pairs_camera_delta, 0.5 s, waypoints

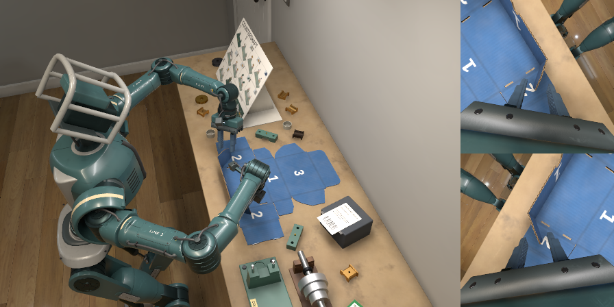R 49 164 1453, -14 54 83, 54 -66 52, 40. L -13 -25 1653, -2 89 45, -84 -26 48, 40. Base. Camera 1203, -7 -72 -69

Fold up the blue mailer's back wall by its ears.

R: position x=+54 y=-5 z=-43 rotation rx=-9.0 ry=+39.2 rz=+36.9 | L: position x=+37 y=-57 z=+12 rotation rx=+8.1 ry=-42.4 rz=-33.6 | base forward=+0 left=+0 turn_left=+0.0
